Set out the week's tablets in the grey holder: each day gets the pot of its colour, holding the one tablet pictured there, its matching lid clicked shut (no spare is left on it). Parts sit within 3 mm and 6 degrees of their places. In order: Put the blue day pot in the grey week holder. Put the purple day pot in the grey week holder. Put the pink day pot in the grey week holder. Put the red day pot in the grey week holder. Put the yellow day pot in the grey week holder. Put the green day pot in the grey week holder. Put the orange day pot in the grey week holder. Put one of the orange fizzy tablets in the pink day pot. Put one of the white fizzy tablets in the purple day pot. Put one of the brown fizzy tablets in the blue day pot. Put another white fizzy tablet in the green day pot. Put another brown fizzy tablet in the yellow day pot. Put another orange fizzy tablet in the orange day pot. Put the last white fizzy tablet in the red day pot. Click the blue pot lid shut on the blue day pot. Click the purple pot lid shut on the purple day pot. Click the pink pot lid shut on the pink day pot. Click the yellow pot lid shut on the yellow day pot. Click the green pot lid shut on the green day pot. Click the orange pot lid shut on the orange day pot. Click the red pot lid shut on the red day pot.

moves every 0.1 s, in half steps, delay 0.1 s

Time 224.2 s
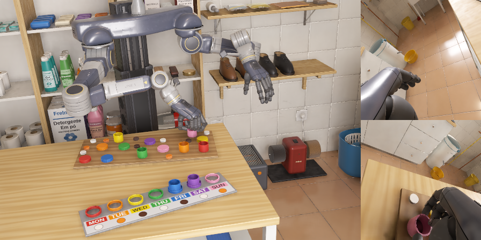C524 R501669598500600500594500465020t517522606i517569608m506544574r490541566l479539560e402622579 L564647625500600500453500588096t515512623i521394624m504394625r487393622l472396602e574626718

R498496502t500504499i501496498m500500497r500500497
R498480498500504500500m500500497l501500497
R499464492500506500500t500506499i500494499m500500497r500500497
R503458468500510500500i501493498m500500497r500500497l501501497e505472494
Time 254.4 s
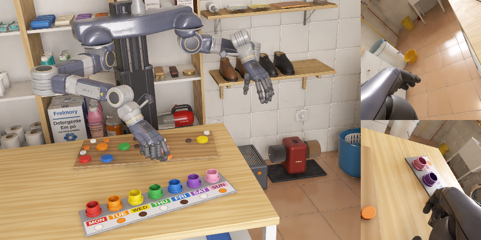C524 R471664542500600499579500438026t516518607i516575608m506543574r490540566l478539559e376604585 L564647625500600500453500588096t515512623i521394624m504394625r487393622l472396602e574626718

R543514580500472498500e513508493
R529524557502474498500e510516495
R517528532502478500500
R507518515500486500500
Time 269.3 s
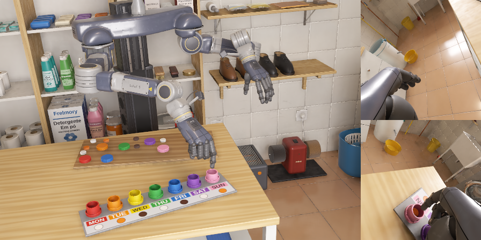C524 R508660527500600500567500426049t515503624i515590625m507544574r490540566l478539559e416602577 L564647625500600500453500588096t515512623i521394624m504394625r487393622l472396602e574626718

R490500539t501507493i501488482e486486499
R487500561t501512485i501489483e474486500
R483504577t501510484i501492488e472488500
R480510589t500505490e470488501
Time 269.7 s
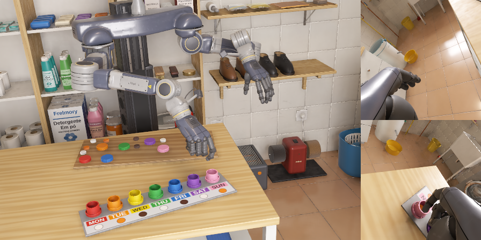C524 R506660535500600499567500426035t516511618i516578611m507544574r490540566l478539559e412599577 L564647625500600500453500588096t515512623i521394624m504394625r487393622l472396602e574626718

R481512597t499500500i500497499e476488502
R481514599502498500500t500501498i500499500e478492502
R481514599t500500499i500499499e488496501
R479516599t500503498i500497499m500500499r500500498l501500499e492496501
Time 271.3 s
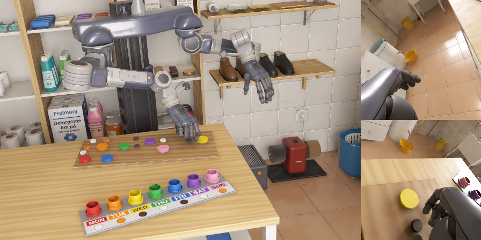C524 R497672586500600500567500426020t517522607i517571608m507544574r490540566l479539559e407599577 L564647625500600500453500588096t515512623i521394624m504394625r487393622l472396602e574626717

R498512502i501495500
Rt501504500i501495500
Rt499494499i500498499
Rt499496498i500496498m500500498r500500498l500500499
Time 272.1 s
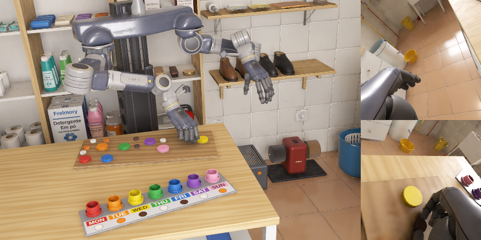C524 R497674586500600500567500426009t517528606i518560607m507544571r490540563l479539557e408602576 L564647625500600500453500588096t515512623i521394624m504394625r487393622l472396602e574626717

R497462492t500504499i501492498m500500497l500500498
R495456469500502500500i501492497m500500497r500500497l500500498
R489458445500504500500m500500497l500500498
R485470418500506500500e467480505
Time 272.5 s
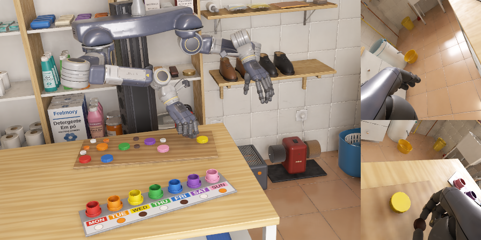C524 R496666581500600500567500425008t518529607i518561609m507544567r490540560l479540554e406597577 L565647625500600500453500588096t515512623i521394624m504394625r487393622l472396602e574626717

R483482402500508500500t499503497m500500497r500501498l500501498e471486505
R483492396500508500500e478500502
R483498394498506500500e484512501
R481498394498506498500m500501498r499501499l500501499e488512501
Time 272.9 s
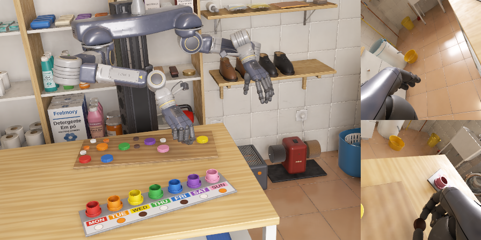C524 R493663560500600500563501422008t518529607i518561609m507544564r491540558l479540552e399594578 L564647625500600500453500588096t515512623i521394624m504394625r487393622l472396602e574626718

R481500396500506498500e496512500
R483496396500508500500
R483498396498508500500r500502499
R483500396498506500500
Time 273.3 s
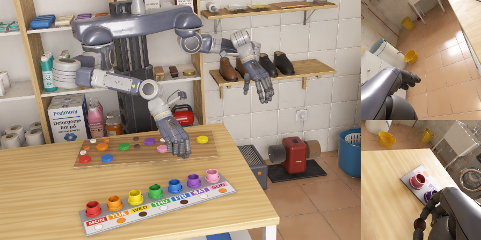C524 R490663536500600501558501419009t518529607i518561609m507545563r490541557l478541551e398597578 L564647625500600500453500588096t515512623i521394624m504394625r487393622l472396602e574626718

R483500398498506500500e529520495
R484500408498506500500e533520495
R487500421498506500500e537522495
R489506441e532518497
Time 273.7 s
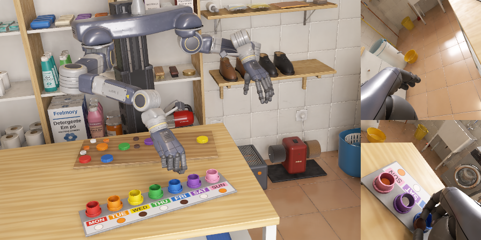C524 R486663515500600500555500416009t518529607i518561609m507545563r490543556l478541551e403602577 L564647625500600500453500588096t515512623i521394624m504394625r487393622l472396602e574626718

R491510461498504500500t498503498i502491495
R496506482
R498502496
hold
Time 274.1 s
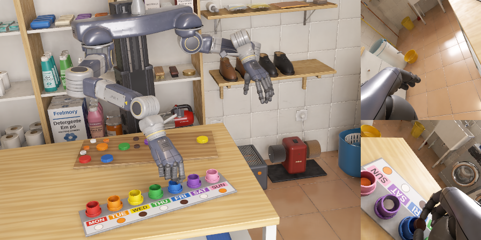C524 R485665507500600500553500415009t517529607i518561609m507545563r490543556l478541551e408605576 L564647625500600500453500588096t515512623i521394624m504394625r487393622l472396602e574626718

hold
R498504502t500501499i501495498
R498508502t501500500i500499500
R500506502t500498500i500502500
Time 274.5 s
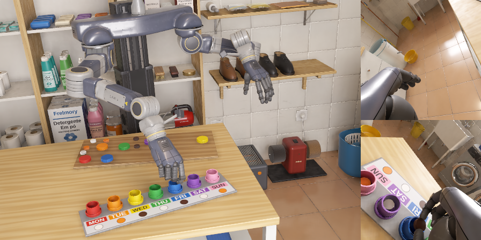C524 R485666507500600500553500415009t517529607i518561609m507545563r490543556l478541551e408605576 L564647625500600500453500588096t515512623i521394624m504394625r487393622l472396602e574626718

R500500502t499497500i499503500
R498488502500498500500t499496499i500504499
R498476504t499492500i499509499m500499503r500499502l500499501
R503468512500494500500t498486504i498516501m500499507r500498504l501497503
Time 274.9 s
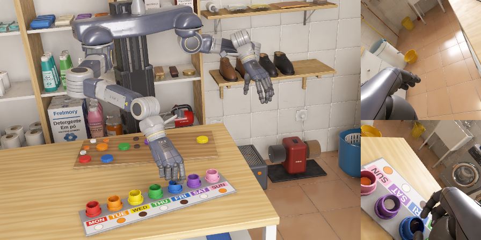C524 R485665507500600500554500416015t517525607i518565608m507545563r490543556l478541551e408605576 L564647625500600500453500588096t515512623i521394624m504394625r487393622l472396602e574626718

R510464523500490498500t498485512i497521513m500498507r500499503l500498505
R515472537500486500500t499484516i498516517m500499507r500499506l500499503
R520484546500486500500t501490512m499500505l500500502
R522494548500488500500i500503504r500499505l501500502e494492501
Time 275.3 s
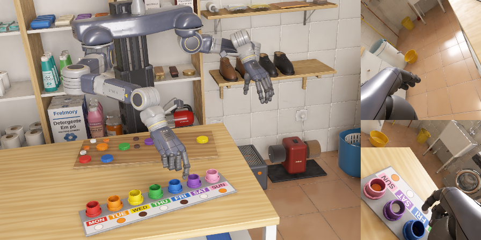C524 R488659513500600499560500420045t515506621i515589623m507543571r490541562l478539555e406603577 L564647625500600500453500588096t515512623i521394624m504394625r487393622l472396602e574626718

R520500546502488500500t500499502m500501502r500500502e500492500
R515506535502490500500t500500501r500500502l501500502
R508508523500494500500t499500500l500500502
R503506512
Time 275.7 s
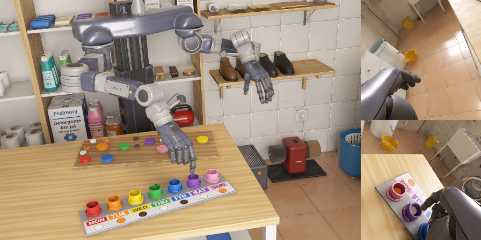C524 R492659521500600500566500425048t516503625i515590625m506544574r490540566l479539558e405601577 L564647625500600500453500588096t515512623i521394624m504394625r487393622l472396602e574626718

hold
Rl500500501
hold
R498502502
R500518500
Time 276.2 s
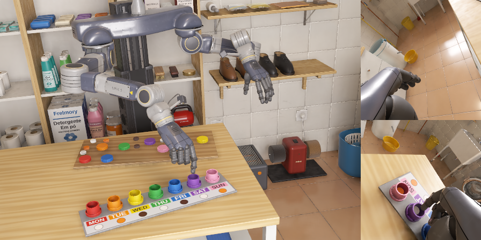C524 R493660522500600500567500426048t515503625i515590625m506544574r490540566l478539559e405601577 L564647625500600500453500588096t515512623i521394624m504394625r487393622l472396602e574626718

R500534500
R500534502
R498522502
R494510503
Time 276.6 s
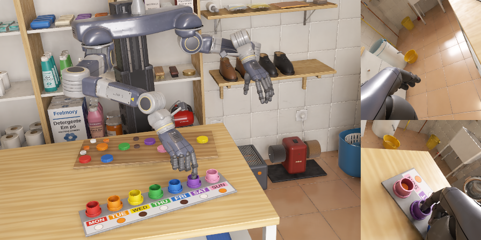C524 R493666522500600500567500425048t515503625i515590625m506544574r490540566l478539559e405605577 L564647625500600500453500588096t515512623i521394624m504394625r487393622l472396602e574626718

R491502505
R493494505
R496484504
R498466502e502478500
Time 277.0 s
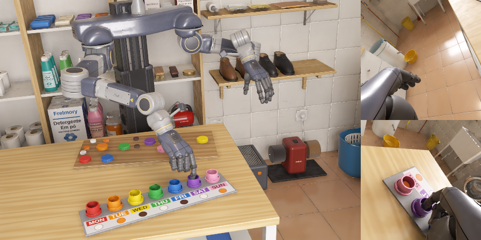C524 R492666523500600500567500426048t515503625i515590625m506544574r490540566l478539559e404605577 L564647625500600500453500588096t515512623i521394624m504394625r487393622l472396602e574626718

R498454502
R498466502
hold
hold
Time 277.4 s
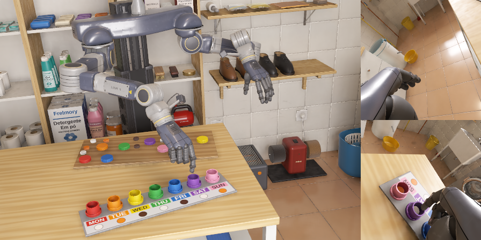C524 R492659523500600500567500425048t515503625i515590625m506544574r490540566l478539559e404601577 L564647625500600500453500588096t515512623i521394624m504394625r487393622l472396602e574626718

hold
R494498518500498498500t500501499i500497496
R488498539t501507493i501488482
R481500559t501511484i501489483
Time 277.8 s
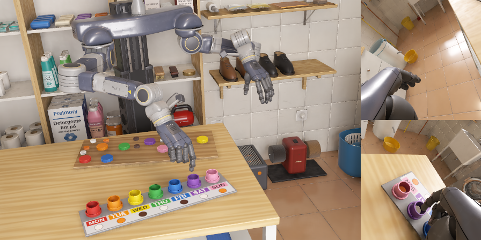C524 R491660525500600500567500426046t515505624i515587623m506544574r490540566l478539559e403601577 L565647625500600500453500588096t515512623i521394624m504394625r487393622l472396602e574626718

R477504574500498500500t501510484i501492488e459484508
R474508586t500505490e459480510
R472512594t499501499i500497499e457484512
R471512596502498502500t500501498i500499500e465488511
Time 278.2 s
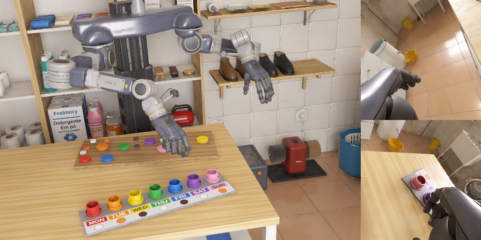C524 R487661541501600499568499427028t516516608i516576607m506544574r490540566l478539559e393598579 L564647625500600500453500588096t515512623i521394624m504394625r487393622l472396602e574626718

R471512596t500500499i500499500e467492511
R471514598500498500500t500503499i500497500m500500498r500500498l500500499e469496511
R471514596500496500500t500500499i500499500m499500500r500499500l501500500e475502510
R471512596t501501499i500501500m500500501r500500501e477504508
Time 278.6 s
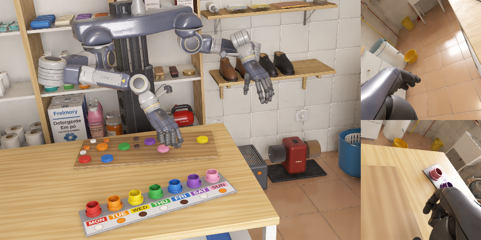C524 R481664562500600499569499428026t516518607i517573607m506544573r490540565l478539559e385596582 L564647625500600500453500588096t515512623i521394624m504394625r487393622l472396602e574626718

R471514596502498500500r500500501l500500501e483508507
R474516590t500501500e490510503
R477516578500498500500e494516501
R483518561e498518498
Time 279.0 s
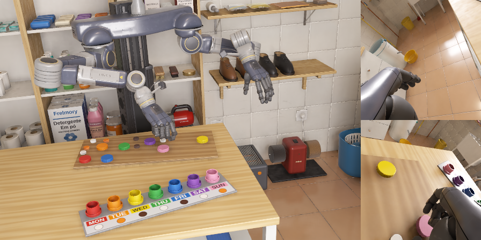C524 R475667582500600500570499429026t516518607i516575607m506544575r490540566l478539560e381597583 L564647625500600500453500588096t515512623i521394624m504394625r487393622l472396602e574626717

R486516541e504516498
R494508522
hold
R500498502
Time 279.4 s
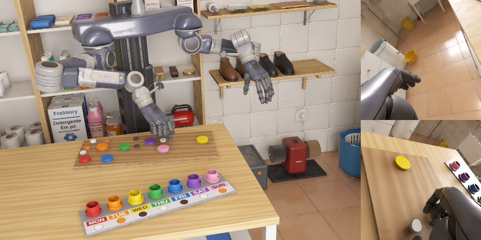C524 R473670589500600499570499429026t516519607i516575607m506544575r490540566l478539560e381600583 L564647625500600500453500588096t515512623i521394624m504394625r487393622l472396602e574626717

hold
R498502502t500504500i500496501
R498514502t501512500i501488501
R498524502i501488500
R500522502
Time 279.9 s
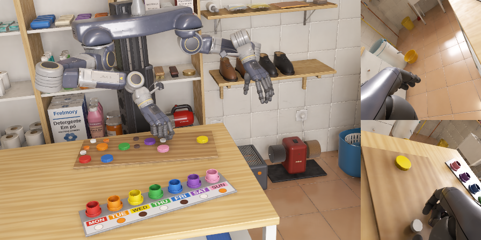C524 R473671590500600499571500429019t516523607i517570608m506544575r490540566l478539560e381601583 L564647625500600500453500588096t515512623i521394624m504394625r487393622l472396602e574626717

R500512500t501505500i501495500
R498504502t500496500i500499500
Rt500495499i501497499m500500498r500500499l501500499
Rt500498498i501495497m500500497r500500497l501500497
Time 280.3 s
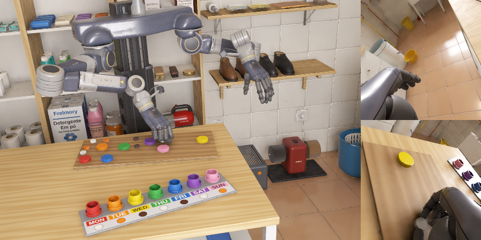C524 R473674589500600499571499429009t517529607i518563608m506544575r490540566l478539560e381604583 L564647625500600500453500588096t515512623i521394624m504394625r487393622l472396602e574626717

Rt500501498i501495497m500500497
R498496502t501505498i501494498m500500497r500500497l501500497
R498490500t500505499m500500497r500500497l501501497
R498478498i501494499m500500497r500500497
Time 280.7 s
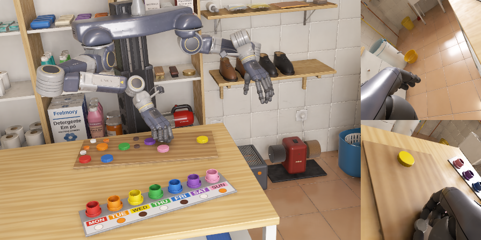C524 R473674590500600500571500429010t517527605i519560606m507544571r490540563l479539557e381604583 L564647625500600500453500588096t515512623i521394624m504394625r487393622l472396602e574626717

R499464494500502500500m500500497r500500497l500500498e496466502
R498458474500504500500i501492497m500500497r500500497l500500498
R498458450500506500500m500500497l500500498
R497470423500508500500
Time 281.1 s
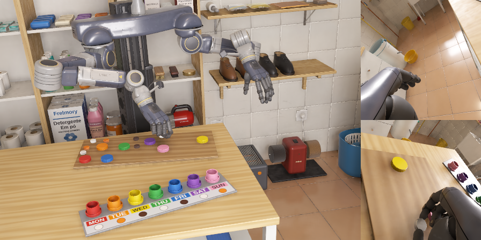C524 R473667587500600500570500428009t518529607i519561608m507544567r491540559l479539554e380598583 L564647625500600500453500588096t515512623i521394624m504394625r487393622l472396602e574626717

R496480405500510500500m500500497r499501498l500501499e491486507
R497490397500510500500e500492502
R497496395500510500500e504498498
R497500395500510498500i501493496m500501499r500501499l500501499e510504495
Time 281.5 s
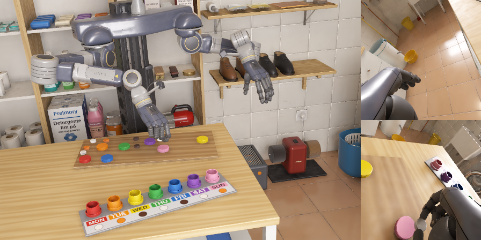C524 R472663567500600500564500424009t518529607i518561608m507544564r490541557l479540552e378594585 L564647625500600500453500588096t515512623i521394624m504394625r487393622l472396602e574626718

R497500395498510498500e517508491
R495498395498512500500e523510488
R495498397500512500500r500502499e527514486
R497498397498510500500e531518485
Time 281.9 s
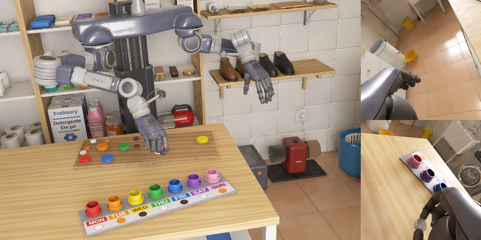C524 R472663544500600500558500419009t518529607i518561608m507545563r490541556l478541551e381595583 L564647625500600500453500588096t515512623i521394624m504394625r487393622l472396602e574626718

R497500395498510500500e538522483
R497498395498510500500e546522482
R497498397498510500500e550520484
R496498409498510500500e549520486
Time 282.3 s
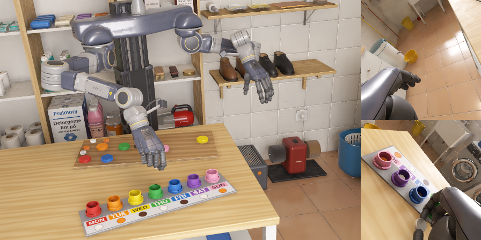C524 R472663521500600500552500414009t518529607i518561608m507545563r490543556l478541551e389600580 L564647625500600500453500588096t515512623i521394624m504394625r487393622l472396602e574626718

R497500425498508500500e551520487
R497506446498506500500e543518490
R499510464498504500500e533518495
R500506482e518510498
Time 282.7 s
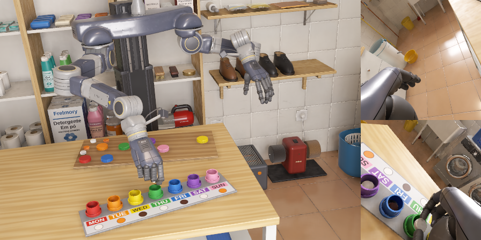C524 R471664504500600501547501412009t518529607i518561608m507545563r490543556l478541551e399604577 L564647625500600500453500588096t515512623i521394624m504394625r487393622l472396602e574626718

R498504498500502500500
hold
hold
R500504502t499502498i501494497
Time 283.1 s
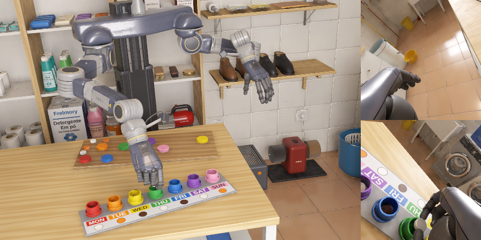C524 R471665501500600500546501411009t518529607i518561608m507545563r490543556l478541551e401605577 L564647625500600500453500588096t515512623i521394624m504394625r487393622l472396602e574626718

R500508502t500501499i501498499
R500506504t500499500i500501500
Rt500498500i500502500
R498488502t499496500i499503500
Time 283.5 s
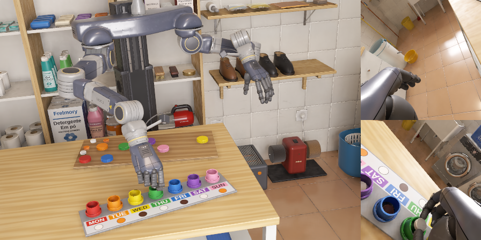C524 R472666501500600500546500411010t518528607i518562608m507545563r490543556l478541551e401605577 L564647625500600500453500588096t515512623i521394624m504394625r487393622l472396602e574626718

R500476504500498498500t499495500i499504500
R505466514500496498500t498489501i498513499m500499505r500498504l500500503
R512464527500494500500t498485509i498520508m500499506r500499504l500499503
R519470540500494500500t499483515i498520517m500500506r500498507l501498506
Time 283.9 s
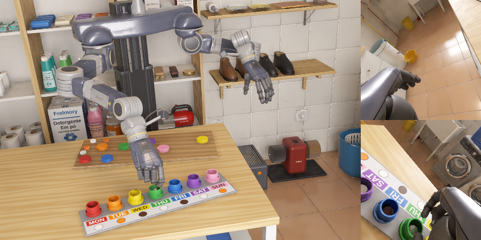C524 R472662503500600500547500412020t516521607i517568608m507545564r490542557l478541552e400604577 L564647625500600500453500588096t515512623i521394624m504394625r487393622l472396602e574626718

R524482548500494500500t502487515i499512515m500500506e494482501
R526496550500494500500t501494508i500506507m500500505r500500503l500500503e496484502
R524502546500494500500t500499503m500499504r500500502l500500502
R517506536500496500500t499500501r500500502l500500502
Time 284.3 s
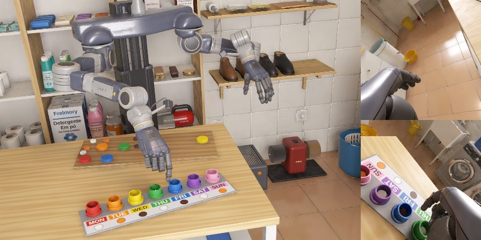C524 R477658512500600500551500414047t517504624i515589625m507544572r490541563l479539557e398599578 L564647625500600500453500588096t515512623i521394624m504394625r487393622l472396602e574626718

R510508523500496500500t500499500
R505506512t499499500r500500502
hold
hold
